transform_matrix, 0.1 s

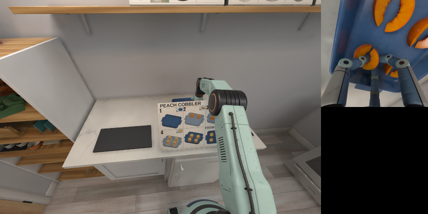R 668 -139 23, 7 -1 -100, 100 -3 7, 24, tips 0 -21 147, 17 11 146, -17 11 147. Base. Camera 52 203 656, 72 -7 -69, -9 -100 0
matrix: 0.034 0.997 0.068 0.668 0.999 -0.033 -0.008 -0.139 -0.005 0.068 -0.998 0.023; gripper: 0.024; thumb: 0.000 -0.021 0.147; index: 0.017 0.011 0.146; middle: -0.017 0.011 0.147
base: 0.000 0.000 0.000

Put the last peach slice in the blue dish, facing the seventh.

matrix: 0.034 0.997 0.069 0.668 0.999 -0.033 -0.008 -0.139 -0.005 0.069 -0.998 0.022; gripper: 0.030; thumb: 0.000 -0.024 0.147; index: 0.021 0.012 0.146; middle: -0.021 0.012 0.146
